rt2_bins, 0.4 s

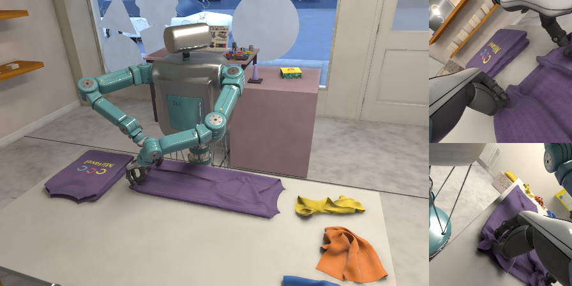R 360 -77 824, 0 2 -100, 0 100 2, 1, tips 18 40 123, 26 56 124, 4 57 124. L 527 -77 824, 0 -2 -100, 0 100 -2, 0, tips 11 -41 123, 21 -54 125, 3 -56 125. Base. Camera 1466 635 1618, -82 -30 -48, -32 95 -4

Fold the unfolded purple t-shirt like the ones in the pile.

0 127 133 143 125 127 128 255 128 129 128 128 128 128 128 128 128 128 132 143 131 128 128 255 128 128 128 128 129 127 128 128 128 128 128 128
